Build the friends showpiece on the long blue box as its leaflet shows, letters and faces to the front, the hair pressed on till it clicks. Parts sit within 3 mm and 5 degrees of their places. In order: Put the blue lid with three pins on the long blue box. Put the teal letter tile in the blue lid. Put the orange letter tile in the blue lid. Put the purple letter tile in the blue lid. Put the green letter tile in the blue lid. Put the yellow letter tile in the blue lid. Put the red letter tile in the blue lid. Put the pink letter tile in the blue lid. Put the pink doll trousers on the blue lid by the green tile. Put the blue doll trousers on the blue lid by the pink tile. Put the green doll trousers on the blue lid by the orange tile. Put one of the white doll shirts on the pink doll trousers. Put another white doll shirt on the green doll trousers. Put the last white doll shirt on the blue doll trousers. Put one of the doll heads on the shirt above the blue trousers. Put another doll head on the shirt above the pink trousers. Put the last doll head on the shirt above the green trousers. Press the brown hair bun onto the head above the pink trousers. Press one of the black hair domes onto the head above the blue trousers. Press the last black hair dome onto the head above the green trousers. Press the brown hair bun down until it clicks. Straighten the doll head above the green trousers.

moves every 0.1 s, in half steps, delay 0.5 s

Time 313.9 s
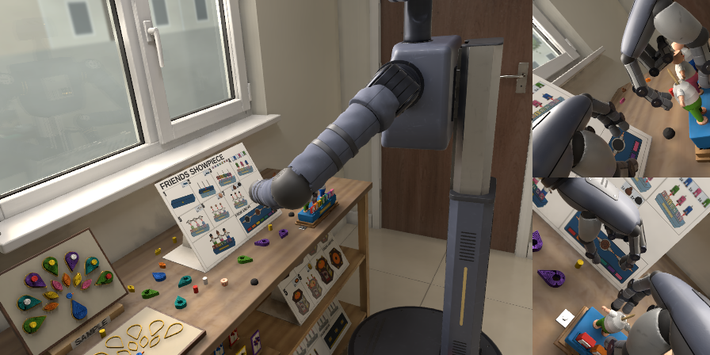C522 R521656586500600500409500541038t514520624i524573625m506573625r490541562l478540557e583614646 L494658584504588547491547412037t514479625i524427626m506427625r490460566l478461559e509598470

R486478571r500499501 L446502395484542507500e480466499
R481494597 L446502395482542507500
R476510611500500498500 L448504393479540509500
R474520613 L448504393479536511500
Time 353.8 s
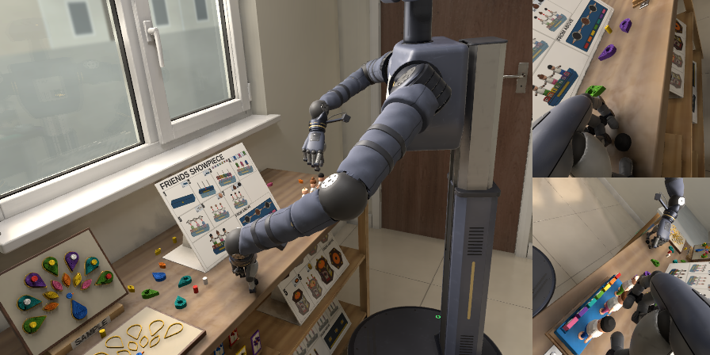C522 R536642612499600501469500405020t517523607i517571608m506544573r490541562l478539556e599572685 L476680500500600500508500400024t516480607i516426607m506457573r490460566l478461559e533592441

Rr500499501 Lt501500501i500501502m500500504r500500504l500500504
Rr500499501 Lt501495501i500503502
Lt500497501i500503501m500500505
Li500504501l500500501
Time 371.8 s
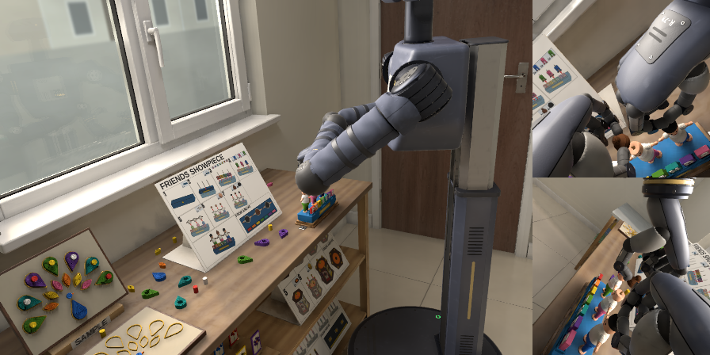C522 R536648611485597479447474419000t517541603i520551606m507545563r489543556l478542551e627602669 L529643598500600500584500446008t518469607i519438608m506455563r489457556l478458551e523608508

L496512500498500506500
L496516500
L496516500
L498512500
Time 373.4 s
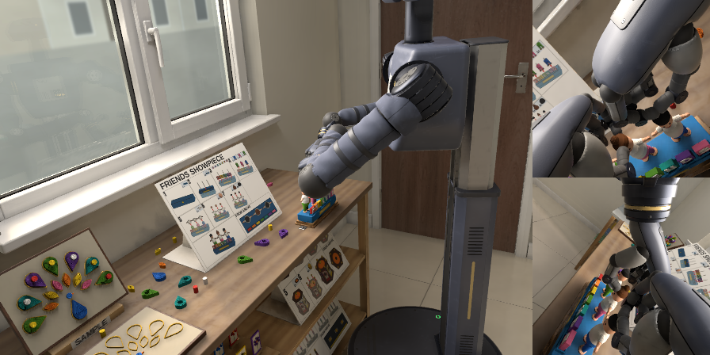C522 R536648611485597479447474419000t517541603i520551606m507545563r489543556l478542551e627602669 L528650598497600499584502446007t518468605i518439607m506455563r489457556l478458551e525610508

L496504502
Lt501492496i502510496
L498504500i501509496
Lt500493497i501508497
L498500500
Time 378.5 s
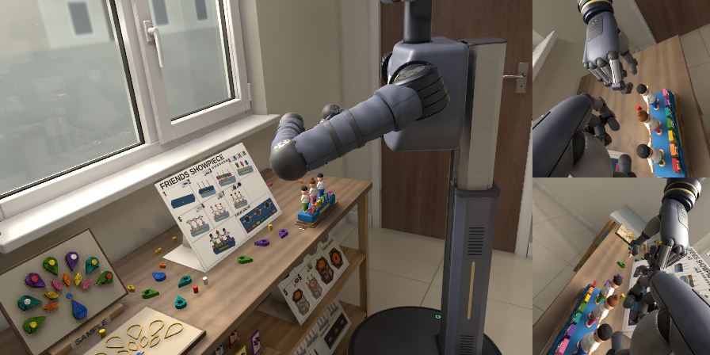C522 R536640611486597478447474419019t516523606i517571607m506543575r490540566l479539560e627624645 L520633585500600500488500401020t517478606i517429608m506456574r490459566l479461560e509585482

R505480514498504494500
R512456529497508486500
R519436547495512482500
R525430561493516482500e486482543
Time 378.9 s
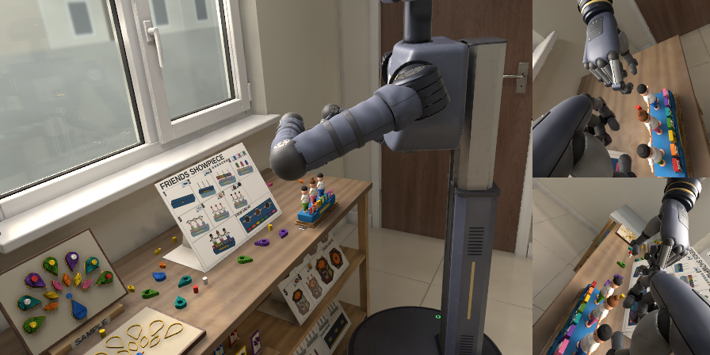C522 R536640611486597479447474419019t516523606i517571607m506543575r490540566l479539560e624630635 L520633585500600500488500401020t517478606i517429608m506456574r490459566l479461560e509585482

R532444574486522495500e517490513
R540472578481526513500e550502473
R534516568482534529500e569518416
R521556551486544535500e567528370
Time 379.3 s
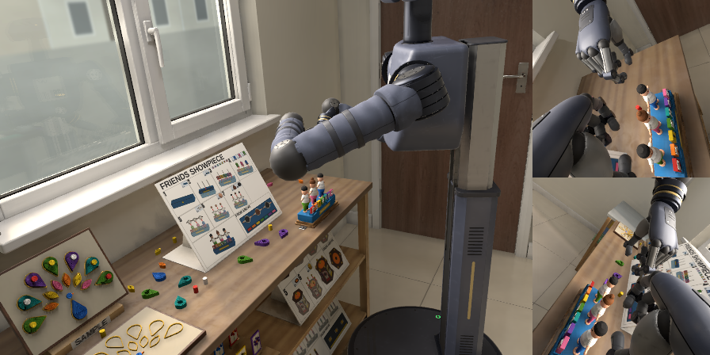C522 R538634615492597478442477422019t516523606i517571607m506543575r490540566l479539560e623629638 L520633585500600500488500401020t517478606i517429608m506456574r490459566l479461560e509585482

R499586520494554530500e564520351
R480594495503558522500e566500361
R475578483507550512500e554488395
R481556483508536506500e536486430
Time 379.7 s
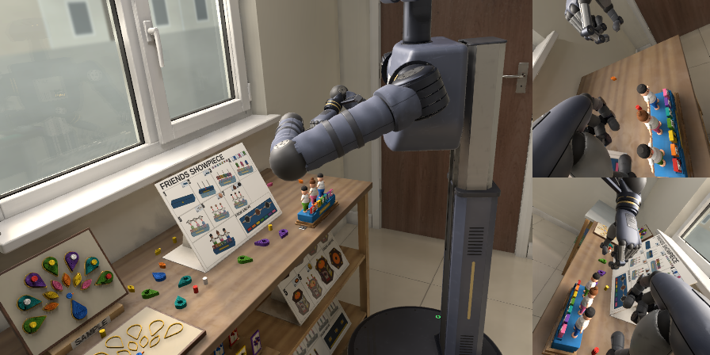C522 R545624631485594469431468435019t516523606i517571607m506543575r490540566l479539560e627627641 L520633585500600500488500401020t517478606i517429608m506456574r490459566l479461560e509585482

R489530489506520502500e518492463
hold
hold
R500500498
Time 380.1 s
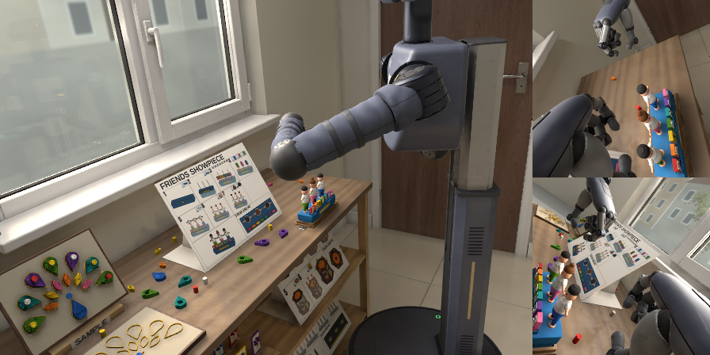C522 R542641634456587477420451466019t516523606i517571607m506543575r490540566l479539560e640631613 L520633585500600500488500401020t517478606i517429608m506456574r490459566l479461560e509585482

hold
hold
R500502500
hold
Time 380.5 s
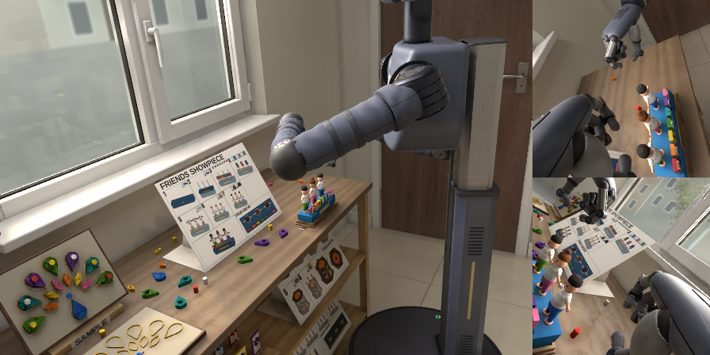C522 R540646633453587485417450475019t516523606i517571607m506543575r490540566l479539560e645629604 L520633585500600500488500401020t517478606i517429608m506456574r490459566l479461560e509585482

hold
R500500498
hold
hold
Lt500500502i500499502m500500501
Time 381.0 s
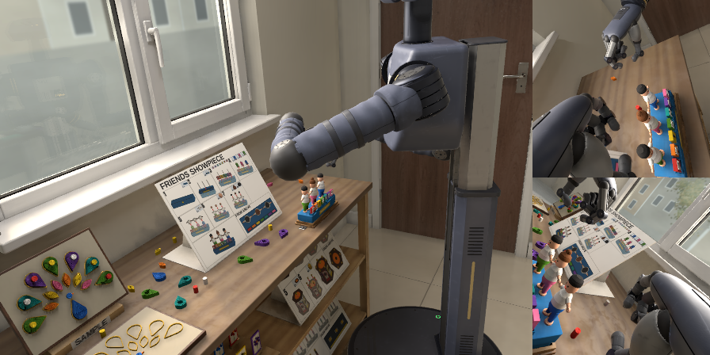C522 R540646633453587486417450474019t516523606i517571607m506543575r490540566l479539560e645629604 L520633585500600500488500401020t517478606i517429608m506456574r490459566l479461560e509585482

Lt501505508i500492510m499500511
Lt502517516i501479516m498486534
Lt500528515i503471513m499463546
Lt499528509i506476506m501442538
Lt499519502i506488501m502456518
Lt498508499i504496499m501474502
Lt498503499i502499500m500488499
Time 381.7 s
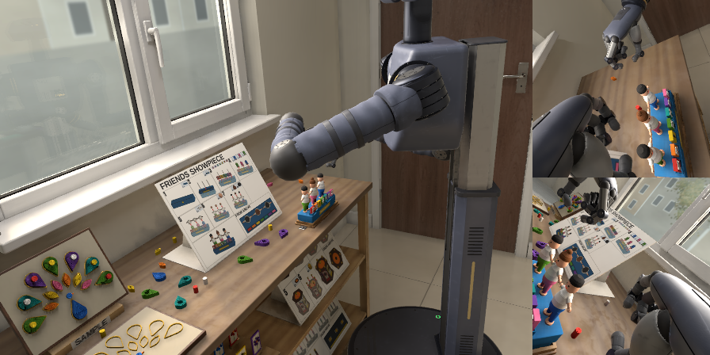C522 R540646632453587486417450474019t516523606i517571607m506543575r490540566l479539560e645629604 L520633585500600500488500401022t517479609i517426612m506457577r490459566l479461560e509585482

hold
hold
hold
hold
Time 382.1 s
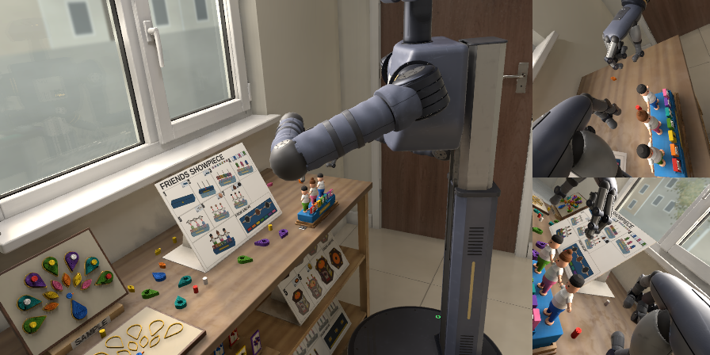C522 R540646632453587486417450474019t516523606i517571607m506543575r490540566l479539560e645629604 L520633585500600500488500401094t517509624i522395625m506405626r490459566l479461560e509585482

hold
L500506500500498500500t500486501i500511501m500509500
L500510500500496500500t500483501i500514501m500512500
L500516500500496498500t500484501i500513500m500512500
L500520500500496500500t500487500i500511500m500512500
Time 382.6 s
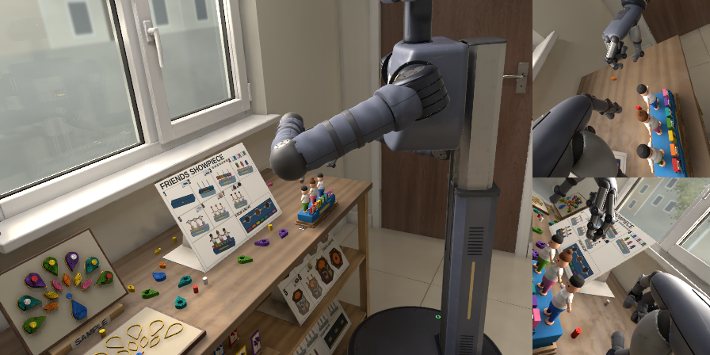C522 R540646632453587486417450474019t516523606i517571607m506543575r490540566l479539560e645629604 L520633585500600500488500401096t515512623i524394624m506394625r490459566l479461560e509585482

L500532500t500486500i500512500m500512500
L500542500500498500500t500487500i500512500m500512500
L500548500t500488500i500512500m500512500
L502548500t500491500i500512500m500512500
L500540500t500499500i500505500m500512500
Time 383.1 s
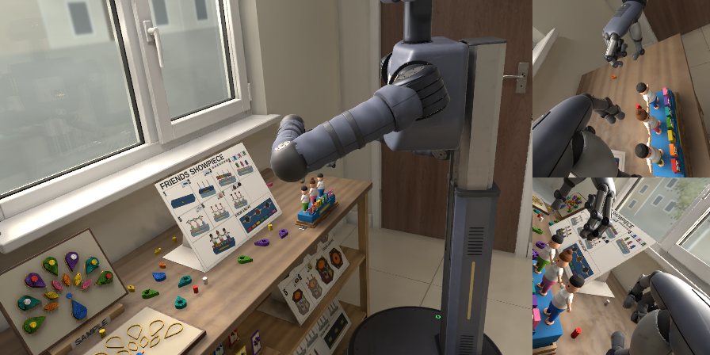C522 R540646632453587486417450474019t516523606i517571607m506543575r490540566l479539560e645629604 L520635585500600500490500400075t515497624i524408625m506405625r490459566l479461560e510586482

L500528500t500499500i500505500m500505500
L500514500t500502500i500501500m501500500
Lt500496499i500504499m500500499l500500499
Lt500498500i500501500m500502500l500501500
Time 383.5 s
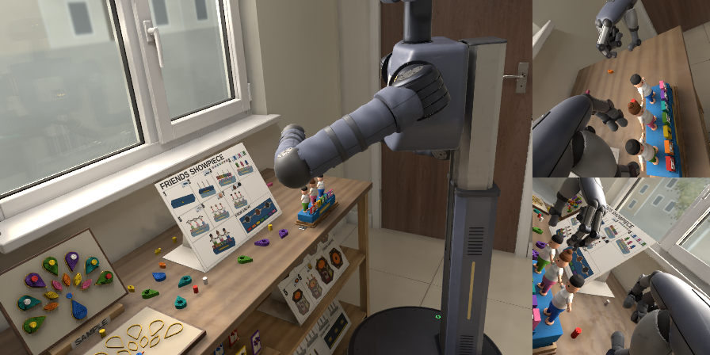C522 R540646632453587486417450474019t516523606i517571607m506543575r490540566l479539560e645629604 L520643585500600500492500400046t515482624i524422625m506419625r490459566l479461560e512591482

L500500500t500497500i500502500m500502500l500500499
Li500502501m500502501l500500501
Lt500491500i500505500m500509500
Lt500490500i500505500m500510500
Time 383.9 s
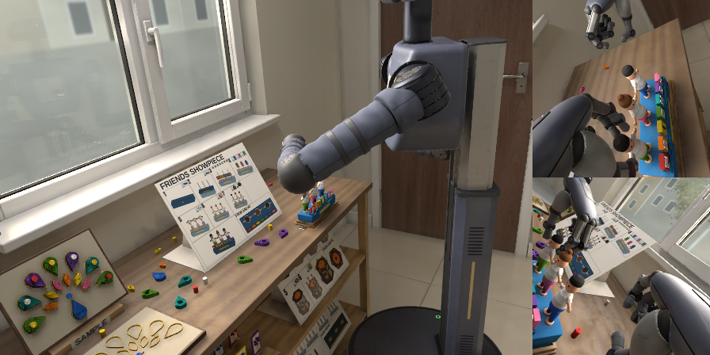C522 R540646632453587486417450474019t516523606i517571607m506543575r490540566l479539560e645629604 L520650585500600500492500400035t515479624i524430625m506428625r490459566l479461560e513594482

Lt500496500i500506500m500506500
Lt500497500i500505500m500504500l501500500
Li500502499m500502499
Lt501493498i499503498m500504498r500500498l500500498
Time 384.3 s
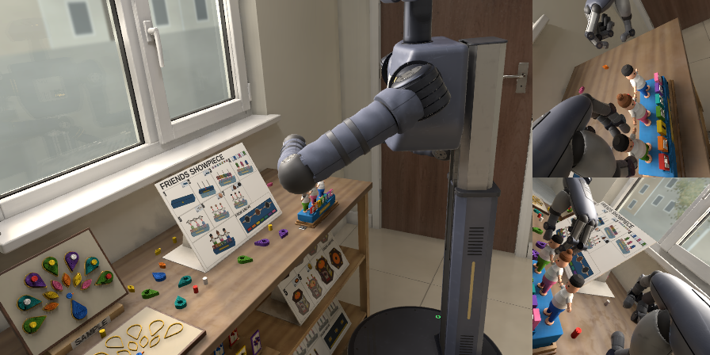C522 R540646632453587486417450474019t516523606i517571607m506543575r490540566l479539560e645629604 L520650585500600500492500400030t515476624i524432625m506430625r490459566l479461559e513594482

Lt501491497i499503498m500504498r500500497l501500497
Li499504499
Lm500504499r500500497l501499497
Lr500500497
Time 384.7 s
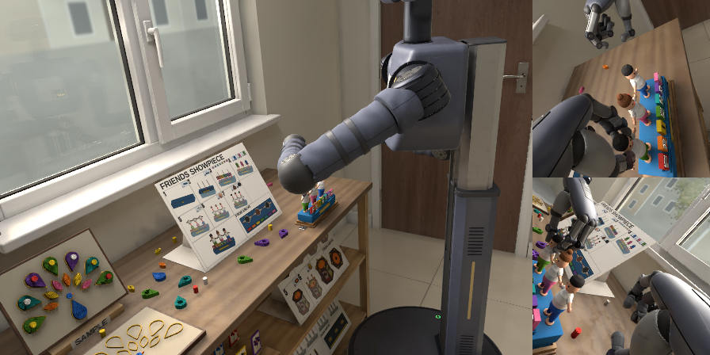C522 R540646632453587486417450474019t516523606i517571607m506543575r490540566l479539560e645629604 L520650585500600500492500400016t515469624i524438626m506439626r490459566l479461560e513594482

L500500500500502500500t500492498l500500498
L502500502500504500500r500500497l500500498
L502498502500506500500i499505499m500505498l500500498
Lt500491498r500499497l500499498
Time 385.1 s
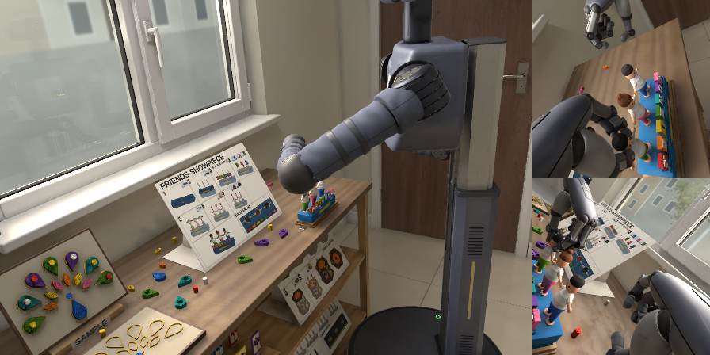C522 R540646632453587486417450474019t516523606i517571607m506543575r490540566l479539560e645629604 L520650585500600500492500400012t515467624i523439625m506440625r490459563l479461558e513594482

L500500500500504500500l500499498
L500500500500506500500r500499498l500499498
L500500502t501490497r500499498l500499498
L500500502500504500500e496492504
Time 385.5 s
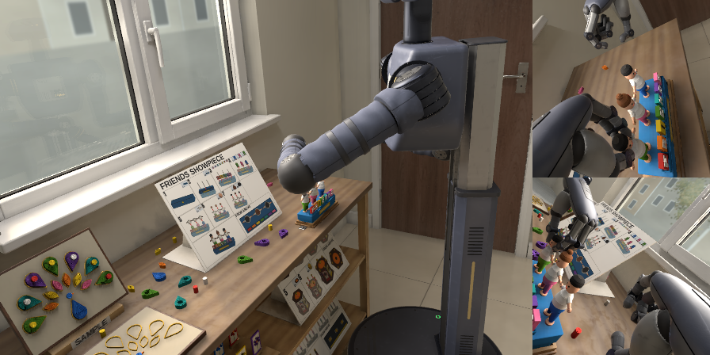C522 R540646632453587486417450474019t516523606i517571607m506543575r490540566l479539560e645629604 L520650585500600500490500400012t515467624i523439625m506440625r490459560l479460555e513594482

hold
L500498500
hold
hold
